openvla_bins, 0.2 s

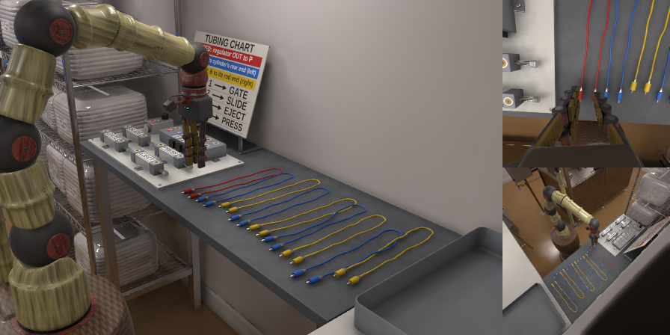R -149 -23 1427, -1 93 37, 70 27 -66, 24. Camera 635, 0 -92 -39

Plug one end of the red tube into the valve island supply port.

123 139 144 129 127 127 46
